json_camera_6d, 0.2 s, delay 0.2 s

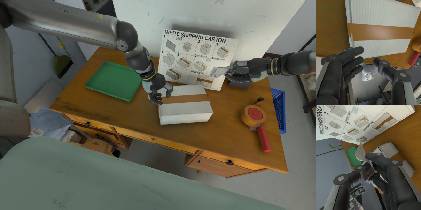R 333 -148 634, -58 -5 82, 49 78 39, 0, tips 0 -3 142, 23 3 145, 0 9 148, -23 -4 143. L 25 -38 622, 37 48 79, 92 -26 -28, 19, tips 0 19 145, 23 -18 146, 0 -18 147, -23 -18 147. Base. Head 15 57. Camera 700, 0 -54 -84
{"right": {"position": [0.333, -0.148, 0.634], "rotation": [0.651, -0.628, 0.425, 0.493, 0.776, 0.392], "gripper": 0.000, "thumb": [0.000, -0.003, 0.142], "index": [0.023, 0.003, 0.145], "middle": [0.000, 0.009, 0.148], "ring": [-0.023, -0.004, 0.143]}, "left": {"position": [0.025, -0.038, 0.622], "rotation": [-0.067, -0.839, 0.540, 0.925, -0.256, -0.282], "gripper": 0.019, "thumb": [0.000, 0.019, 0.145], "index": [0.023, -0.018, 0.146], "middle": [0.000, -0.018, 0.147], "ring": [-0.023, -0.018, 0.147]}, "base": [0.000, 0.000, 0.000], "head": [0.268, 0.999]}

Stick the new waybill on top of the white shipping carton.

{"right": {"position": [0.242, -0.106, 0.609], "rotation": [0.230, -0.797, 0.558, 0.544, 0.581, 0.605], "gripper": 0.000, "thumb": [0.000, 0.007, 0.137], "index": [0.023, 0.001, 0.145], "middle": [0.000, -0.007, 0.141], "ring": [-0.023, -0.004, 0.143]}, "left": {"position": [0.025, -0.038, 0.622], "rotation": [-0.067, -0.839, 0.541, 0.925, -0.256, -0.282], "gripper": 0.019, "thumb": [0.000, 0.020, 0.145], "index": [0.023, -0.018, 0.147], "middle": [0.000, -0.018, 0.147], "ring": [-0.023, -0.018, 0.147]}, "base": [0.000, 0.000, 0.000], "head": [0.266, 0.998]}
